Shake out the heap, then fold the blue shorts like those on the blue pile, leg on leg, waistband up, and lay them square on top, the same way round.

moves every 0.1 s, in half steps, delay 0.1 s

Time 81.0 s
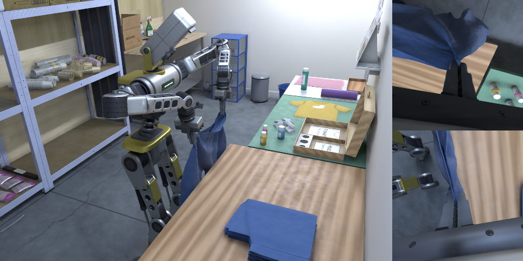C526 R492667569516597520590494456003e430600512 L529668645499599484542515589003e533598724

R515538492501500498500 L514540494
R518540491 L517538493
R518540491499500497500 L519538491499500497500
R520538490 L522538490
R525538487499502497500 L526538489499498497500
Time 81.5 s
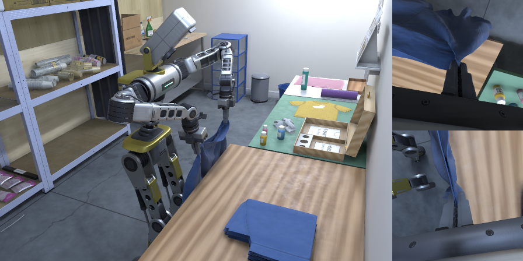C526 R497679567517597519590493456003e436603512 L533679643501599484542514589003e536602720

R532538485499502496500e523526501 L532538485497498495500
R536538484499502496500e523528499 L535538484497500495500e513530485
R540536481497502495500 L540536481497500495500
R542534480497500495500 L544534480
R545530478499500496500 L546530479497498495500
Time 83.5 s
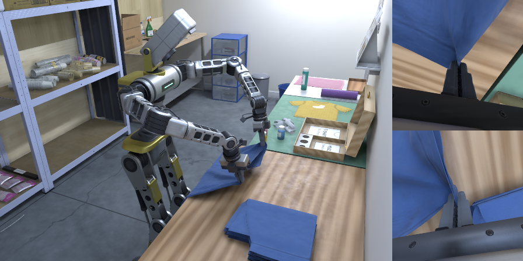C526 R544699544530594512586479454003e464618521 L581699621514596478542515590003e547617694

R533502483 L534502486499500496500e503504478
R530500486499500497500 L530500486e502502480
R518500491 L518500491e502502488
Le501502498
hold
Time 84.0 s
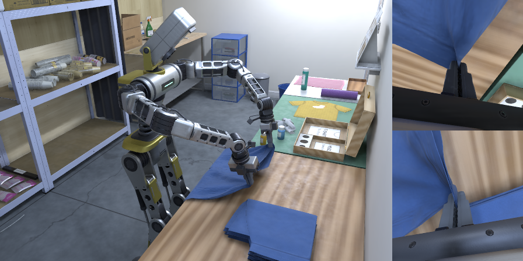C526 R550700541532594512586477454003e468620523 L587700618516596477542514589003e547618689

hold
hold
hold
hold
hold
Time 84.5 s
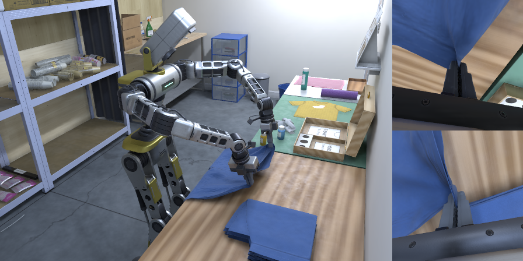C526 R550700541532594512586477454003e468619523 L587699618516596477542514589003e547618689

hold
hold
hold
hold
hold
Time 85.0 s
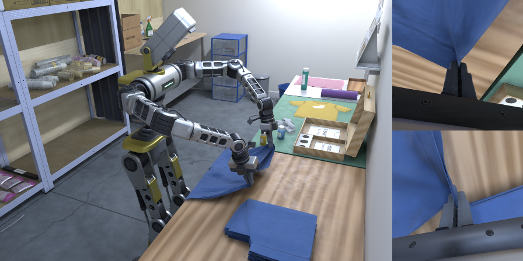C526 R550700541532594512586477454003e468619523 L587699618516596477542514589003e547618689

hold
hold
hold
hold
hold
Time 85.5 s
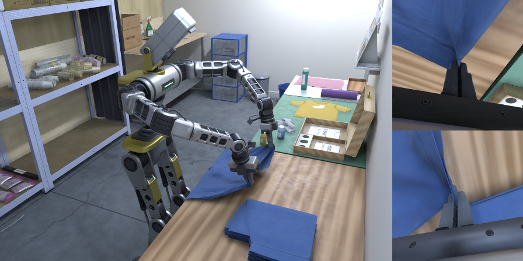C526 R550700541532594512586477454003e468619523 L587699618516596477542514589003e547618689

hold
hold
hold
hold
hold
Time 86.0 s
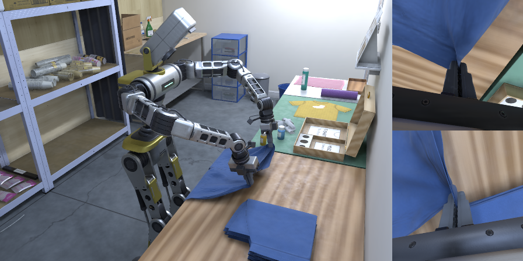C526 R550700541532594512586477454003e468619523 L587699618516596477542514589003e547618689

hold
hold
hold
hold
hold
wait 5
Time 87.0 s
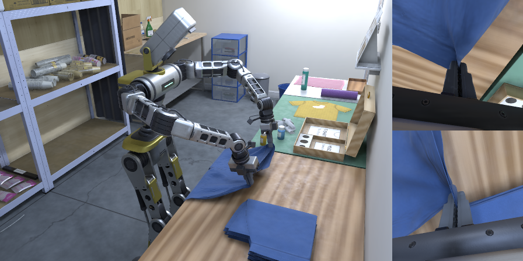C526 R550700541532594512586477454003e468619523 L587699618516596477542514589003e547618689

hold
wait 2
R506486502499502497500 L505488504499498497500
R510474503 L508474507497498497500
R511464506497502495500 L512464508
R512462508 L514462509499500497500
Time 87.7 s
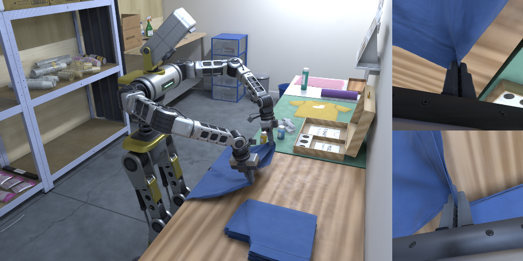C526 R552695542534594510585475453003e468617523 L588695619517595476542515589003e547616692

R513458506499502496500 L513460511497498495500
R515458507497502495500 L513460511497498495500
R511464504 L512464508
R510472503499500497500 L508472507499500497500e498480508
R506484502 L507484504e498488506
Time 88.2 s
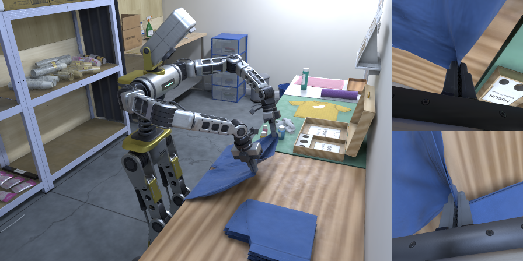C526 R555685544537593509583472453003e468612523 L591685621521594474542515589003e546611696

R502494501 Le499498502
hold
hold
hold
B506500500
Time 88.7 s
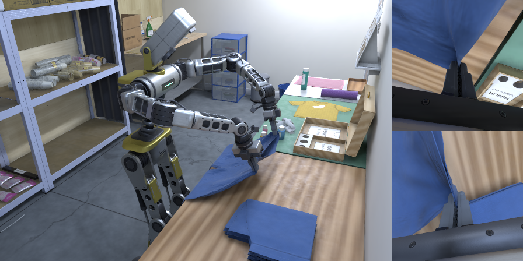C526 R555684544537593509583471453003e468612523 L592684622521594474542515589003e546611696

B520500500
B535500500
B547500500
B553500500
B554500500
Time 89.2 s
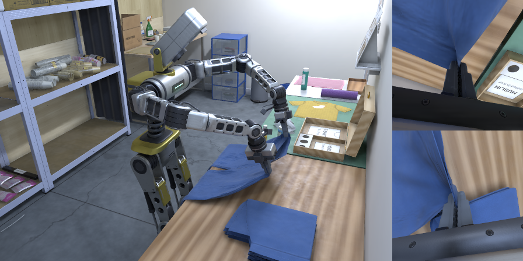C526 R573684536537593509583471453003e486612515 L609684613521594474542515589003e564611687

B549500500
B539500500
B525500500
B510500500
hold
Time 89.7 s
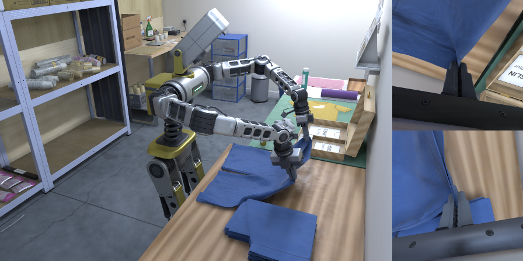C526 R590684528537593509583472453003e503612507 L626684605521594474542515589003e581611679

hold
hold
hold
hold
hold
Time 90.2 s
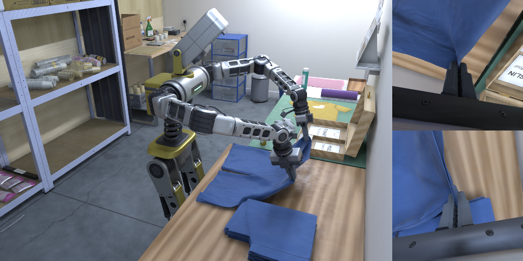C526 R589684528537593508583471453003e502612507 L626684606521594474542515589003e580611680

R500500500 L500498500
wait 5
R505508497498500499500 L507510498
R513518493496500499500 L513520493501500498500
R518526491496500499500 L518526491
R519528491496500499500 L518528491503500497500
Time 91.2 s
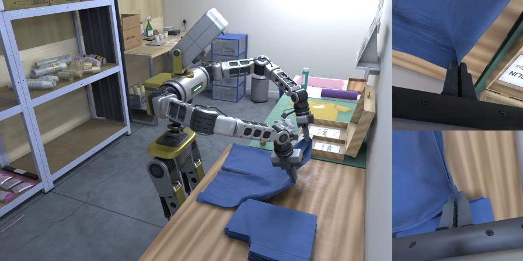C526 R592688527537593507583470453003e504614509 L628688604522594474542515589003e581613677

R518532491496500501500 L518532491
R518534491494502500500 L519536491503500497500
R518538491494502498500 L519538491
R518538491494500498500 L518538491501498496500
R518540491494500500500 L515540492502498494500
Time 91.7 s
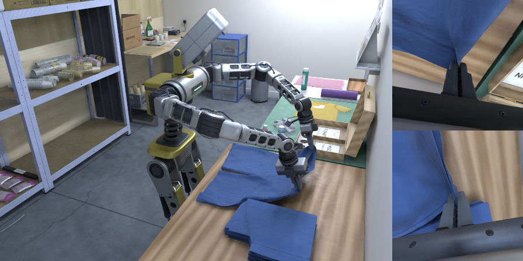C526 R596697525537593502583468454003e510620513 L633697602524594476542512590003e581620670

R516542490494500500500 L514542494
R515542492494500500500 L514542494503500497500
R514542494 L514542494503500497500e498526468
R512542495496500499500 L513542493501500496500e494522473
R510540495494500498500 L510540495501500496500
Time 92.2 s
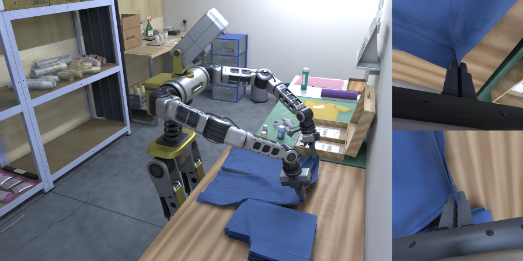C526 R600709522536593498583467456003e515629520 L637708600527594478543508590003e580628662

R508536496494500500500 L509536497
R506534495496502501500 L507536498
R506532495496502499500 L505532497501500498500
R505526497496500499500 L505526497501498496500
R503514499 L503514499
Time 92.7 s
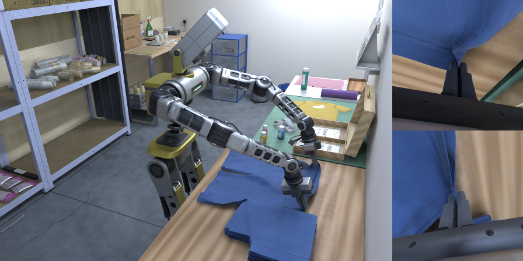C526 R602718521536593494583465456003e518635525 L639718599529593479543507590003e578635657

hold
hold
L500502500
R497506501501500503537 L500502500502500501537
hold
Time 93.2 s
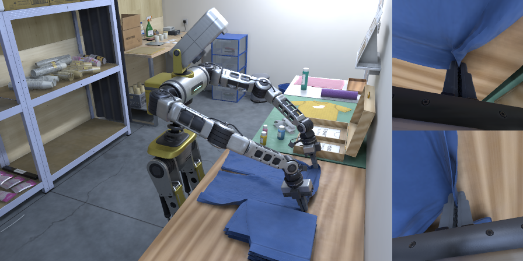C526 R602719521536593493583464457015e518636526 L639719599530593480542506590024e578635656

hold
hold
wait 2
R502502501500500500500 L501498498
R514492490497500495500 L504480499
R524478483494498492500 L508462501
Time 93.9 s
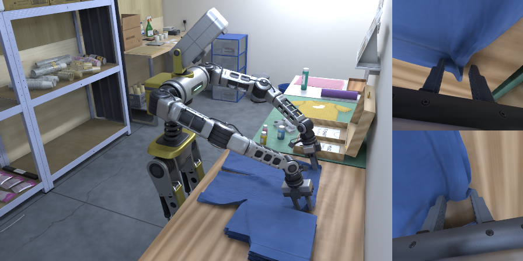C526 R603719521536593493583464457040e518636526 L639719599529594480542506590040e578634657

R519454487494496492500 L510452501503502499500
R506434495493494496500 L504448501504502501500
R494428498494490498500 L493446502503500503500
R489432503494486500500 L484446503505500506500e506452514
R484438503492482506500 L475442507506500506500e507450519
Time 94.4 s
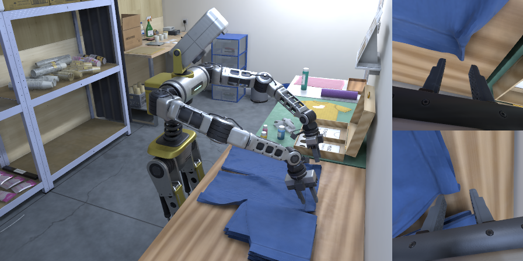C526 R605702519542590490584458466040e516624520 L639703600528595483543504590040e580624660

R480446504491478510500 L465440506506500506500e507450525
R473452506490474512500 L453440508506500506500
R468452507490472512500e484454484 L444440510506500508500
R463454509490472512500e480454483 L438442510506500508500
R459458510488472513500 L434446510508500509500
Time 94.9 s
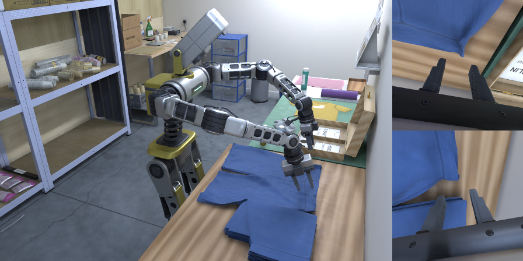C526 R598689520536593490592463489040e511612515 L627688601522597488543502590040e581610668

R457460511488470513500 L432454510508500507500
R457462511488470513500 L432460508506500508500
R457464511489470513500 L433464506504500508500
R458468512489468513500 L432466504502500507500
R460468513492466512500 L432466504502500507500e491470514
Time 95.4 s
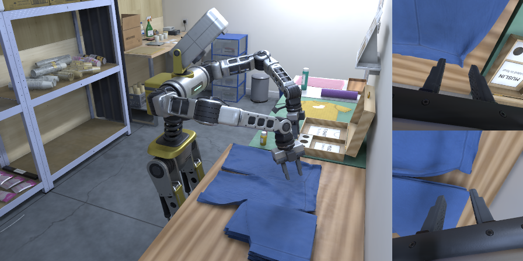C526 R585678524527596488594477524040e504604511 L606675604516599493543500590040e579602675

R460468513494466511500 L429468505504500508500e491468510
R460470515497466510500 L425470504504500508500
R462472515499468510500 L424472503502500507500
R464472514499468510500 L424474503503500505500
R464474514497468510500 L424476501505500506500
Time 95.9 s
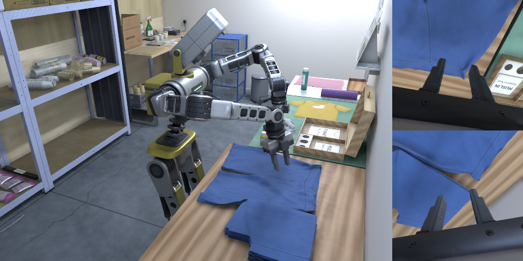C526 R575670527521597492585486551040e497599507 L588668605510599495543500590040e577595677

R464476514497468510500 L423478499504500508500e492476491
R464480514497470510500 L422482501502500507500e492476491
R465480512498470508500 L424484501503500505500
R467482513499472508500 L427486500503500505500
R469486511499474508500 L429488499503500505500
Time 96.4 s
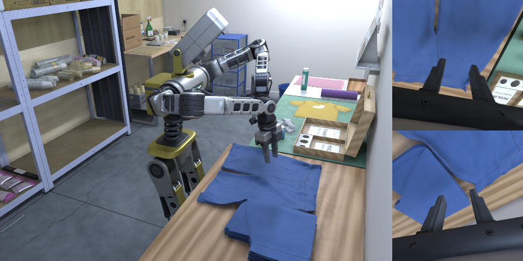C526 R565664531515599495567493574040e492596505 L567662605506600498543499590040e575589674

R471486512498474508500 L431492499502500507500
R471488512498476508500e490490499 L435494500
R474490511498478508500e490490499 L437494499501502504500
R476492509498480506500e492492499 L440496498503500505500
R481494509499482504500 L448498498
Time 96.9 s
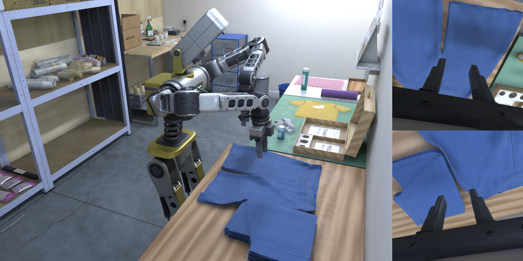C526 R557660534509599496546499589040e488594504 L546660605501600500543500590040e574586668

R488498505499490504500 L471500499501500503500
hold
L500502500
hold
hold
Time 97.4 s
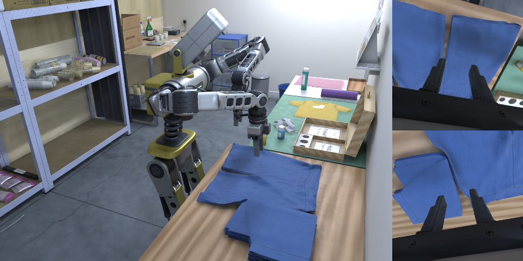C526 R555660535508600496542501591040e488594504 L543660604500600501543499590040e574585666

hold
hold
R498502499
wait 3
B499500495
B499500482
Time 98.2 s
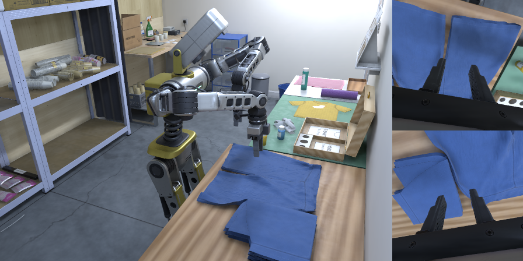C526 R554660534508600496544501590040e487594504 L542660604500600501544500590040e574585666

B500500465
B501500450
R499500497 B500500441
B500500439
L498498499 B500500443
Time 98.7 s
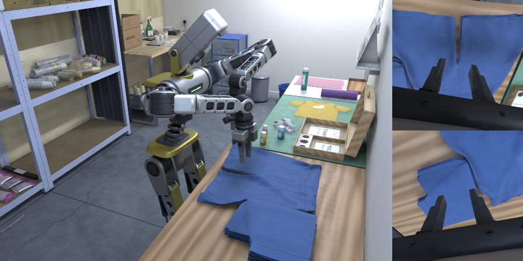C526 R536660520507600494559500581040e464594503 L537660591500600501559499580040e580585646

B500500454
B500500470
R501500503 L501500503 B500500488
R503500503
hold
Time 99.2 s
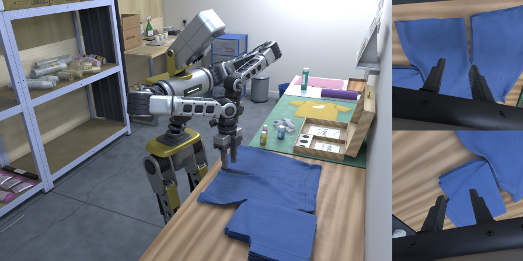C526 R526660515506600494567500575040e453594504 L534660585500600501567499574040e581585635

hold
hold
L488516484500496500508
L475532465500494500500
L466542454500492500500
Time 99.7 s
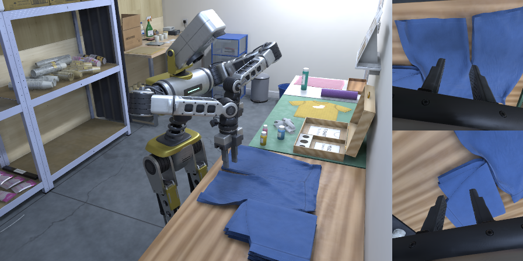C526 R526660515506600494567501575040e453594504 L531663581500600501565499576048e580587630

L463546451500490500500
L461550446498490499500
L457556442498488499500
L454560439498488499500e456532427
L452562439497488501500e451536430
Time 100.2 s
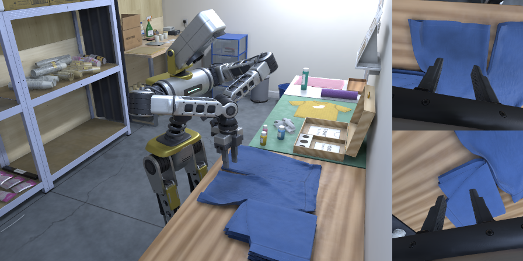C526 R526660515506600494567501575040e453594504 L520678566501600501557499582048e570594609

L452564441499488502500e449542436
L454564441500488500500e447548441
L455562442498490499500
L456560446498492499500
L457558451498492499500e455570465
